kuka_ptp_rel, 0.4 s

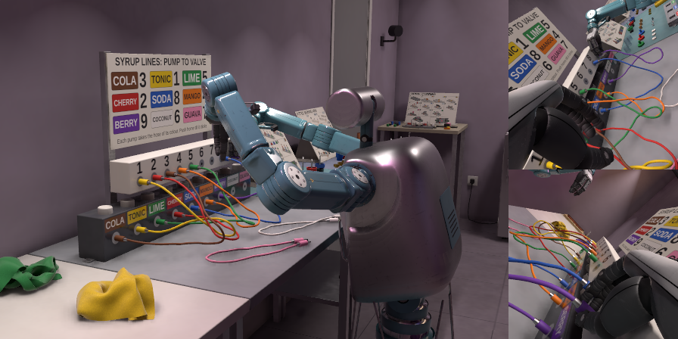R joints 115 30 -74 46 138 -83 -68, 655 -147 197, 7 42 -90, 1 91 42, 10, tips 16 34 124, 23 58 126, 6 58 126. L joints 147 81 -81 95 130 -95 -21, 423 370 288, 9 -17 -98, -58 79 -19, 25, tips 15 -27 124, 24 -67 126, 6 -67 125. Torso joints 150. Base. Camera -323 1693 520, 43 -88 -18, -90 -44 0

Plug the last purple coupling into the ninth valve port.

R: PTP_REL {A1 0.18, A2 -2.26, A3 0.11, A4 -4.81, A5 -0.23, A6 -1.82, A7 -1.84}
R: GRIP(0.0)
R: SET_thumb({thumb_x -1.3, thumb_y -1.2, thumb_z 0.1})
L: PTP_REL {A1 -0.12, A2 -0.14, A3 -0.09, A4 -0.16, A5 -0.05, A6 0.09, A7 -0.11}
L: GRIP(24.8)
